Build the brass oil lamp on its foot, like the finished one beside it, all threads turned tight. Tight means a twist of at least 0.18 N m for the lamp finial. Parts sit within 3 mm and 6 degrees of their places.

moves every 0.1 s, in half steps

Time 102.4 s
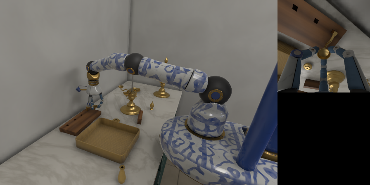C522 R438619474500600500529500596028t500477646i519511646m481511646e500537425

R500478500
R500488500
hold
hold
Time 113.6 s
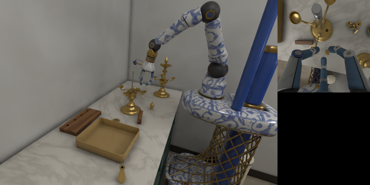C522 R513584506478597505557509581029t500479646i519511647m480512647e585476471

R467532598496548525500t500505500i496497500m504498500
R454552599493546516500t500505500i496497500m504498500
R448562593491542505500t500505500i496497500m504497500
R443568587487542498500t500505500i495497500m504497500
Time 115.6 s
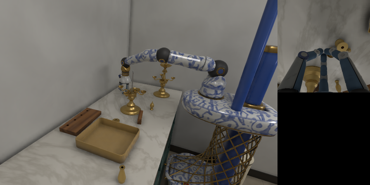C522 R479625549501600500599499512005t500490647i509505646m491505646e541537503

R501536497498494501500
R502534499500498500500
R503532501
R508522498
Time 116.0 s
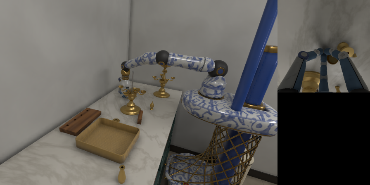C522 R480632549501600499599499513005t500490647i509505646m491505646e541541504

R515512494500498500500
R515504490501494502500
R514500483500488500500
R514498481500484500500e499482473
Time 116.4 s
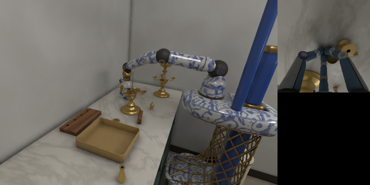C522 R483633546500600500598500519004t500490647i509505646m491505646e541538501

R517498481500482500500
R521498479500478500500
R527500478500474500500
R530500479500472500500
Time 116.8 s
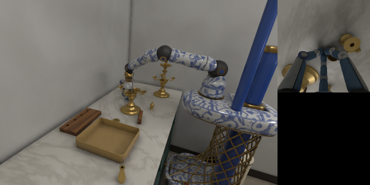C522 R488633542500600500594500535004t500490647i509505646m491505646e541532495

R533498482500470500500
R534498483499470498500
R536498487499470498500
R537500489500470500500
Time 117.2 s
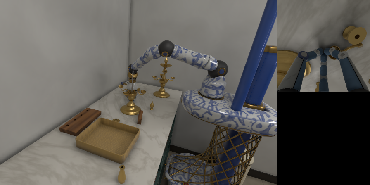C522 R495633539500600500584500555004t500490647i509505646m491505646e543525492

R539500492500470500500
R539500497500466500500
R538498499500460500500
R538498502499456498500
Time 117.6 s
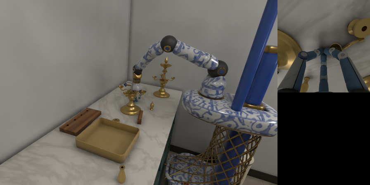C522 R503633538500600500566500575004t500490647i509505646m491505646e545518492

R538500506499452498500
R537500509500450500500e510478517
R537498514500450500500e511478519
R536498515500448500500
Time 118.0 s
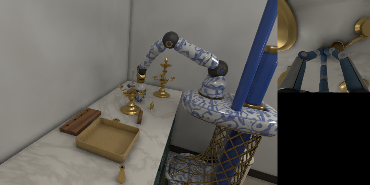C522 R511633540500600500535500594004t500490647i509505646m491505646e548513496

R534500520498448501500
R533500523500448500500
R531500524500448500500
R528500526500448500500
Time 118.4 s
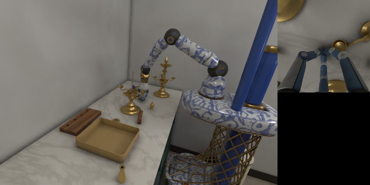C522 R518633544500600500497500600004t500490647i509505646m491505646e551508503

R526500531499450498500
R521498534499450498500
R518500533500450500500
R515500535500452500500
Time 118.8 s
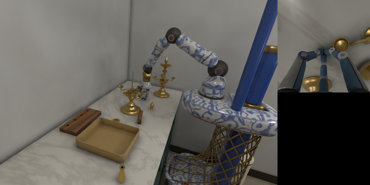C522 R522633551500600500462500592004t500490647i509505646m491505646e554507512

R512500534500454500500
R508500530500458500500
R506498527500466500500
R504498523500472500500
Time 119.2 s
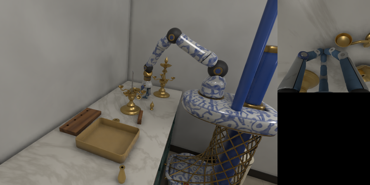C522 R524633557500600500437500578004t500490647i509505646m491505646e557507518

R503498519500476500500
R509496504500484500500
R515490490
R516476487
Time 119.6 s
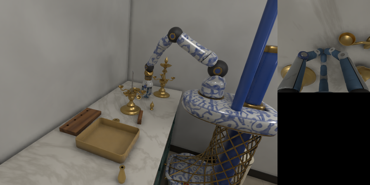C522 R526632557500600500430500571004t500490647i509505646m491505646e558506520

R512460489
R510450490
R509448491
R507454492
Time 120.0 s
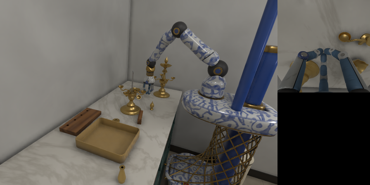C522 R528622555500600500430500571004t500490647i509505646m491505646e562498517

R506466494
R503482498
hold
hold
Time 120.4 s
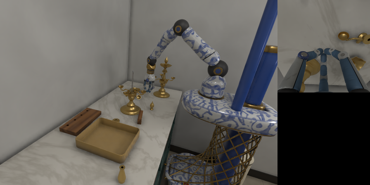C522 R529618555500600500430500572004t500490647i509505646m491505646e564495515

R500500500
R499500498500502500500
R490500494500510500500
R480504488500524500500
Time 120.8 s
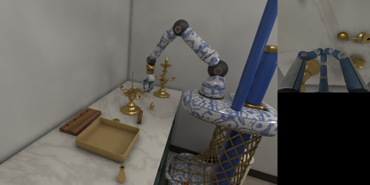C522 R527618554500600500434500575004t500490647i509505646m491505646e564495514

R466506480500540500500
R456508474500552500500
R451510470500558500500
R447512470500560500500
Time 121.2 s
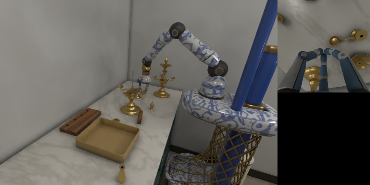C522 R518620549500600499466501594004t500490647i509505646m491505646e558499509

R452514472500554500500
R462516477501544502500e473530467
R473522485501532502500e478528478
R482528492500520500500
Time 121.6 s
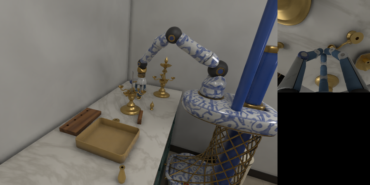C522 R511624544500600499495501600004t500490647i509505646m491505646e552506502

R492534498500510500500
R498536501
R500532504
R501528506
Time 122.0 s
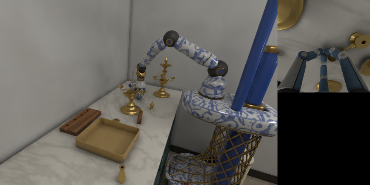C522 R510632545500600499498501600004t500490647i509505646m491505646e550511503

R501518511500498500500
R502508515500494500500
R506500519501484502500
R511498519501476502500
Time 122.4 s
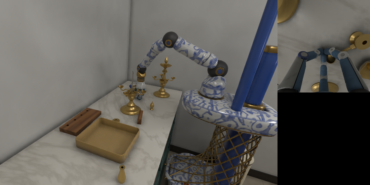C522 R511633548500600500490500600004t500490647i509505646m491505646e549513506

R514498517500470500500
R513500520500468500500
R512500521500468500500
R512500521500468500500
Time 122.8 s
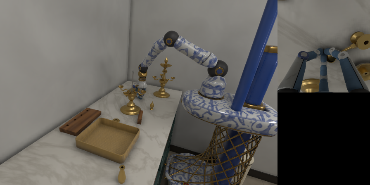C522 R513633552500600500468500595004t500490647i509505646m491505646e551512511

R510500522500466500500
R510500522500466500500
R508498523500468500500
R505498522500468500500
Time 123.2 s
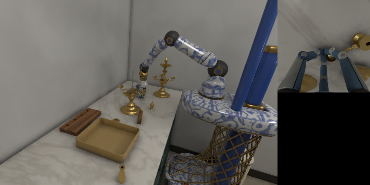C522 R515633557500600500446500584004t500490647i509505646m491505646e553511516

R504500523500468500500
R504500523498468501500
R504500520498472501500
R503498514500478500500
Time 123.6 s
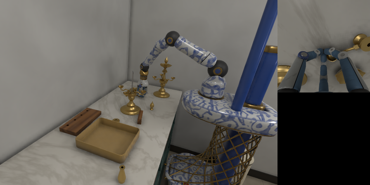C522 R516633561500600499429500570004t500490647i509505646m491505646e555512521

R507494501500488500500
R515488490
R516472487
R512458489
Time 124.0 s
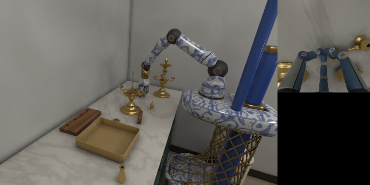C522 R518629560500600499427500568004t500490647i509505646m491505646e557508521

R509450491
R510448492
R508458493
R506468494
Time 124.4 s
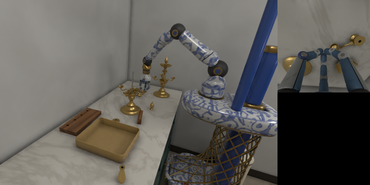C522 R520620558500600499427500568004t500490647i509505646m491505646e561501517

R503484498
R500494500
hold
R500500500
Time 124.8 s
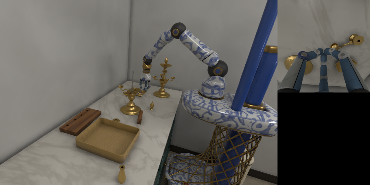C522 R520618558500600499427500568004t500490647i509505646m491505646e561499517

Rt500497500i503502500m497502500
R498500501505508504500t500492500i508505500m492505500
R497500502509518511500t500487500i512507500m488507500
R496502500511530519500t500484500i515508501m486509501
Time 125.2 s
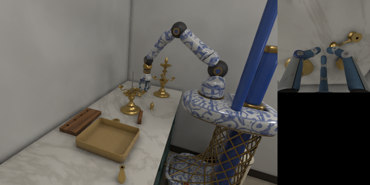C522 R520618558495600503433494574025t500479647i517510646m483510646e562498516

R496502500513538523500t500486500i512507501m488507501
R493504499512542525500i508505500m492505500
R493504499513544527500
R492504502512544530500t500499500
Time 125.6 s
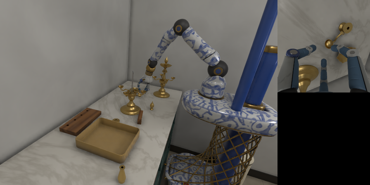C522 R518619559479596517462476589047t500468647i527516646m473516647e564494513

R493504499512542530500
R494504501512542530500
R494506501509542529500
R492506502509542532500
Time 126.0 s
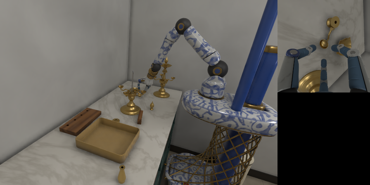C522 R516620559467589532497465593048t500468647i528516646m472516646e568493517

R492504502509542532500
R491504500509542534500
R491504500510540535500
R491504500510538535500
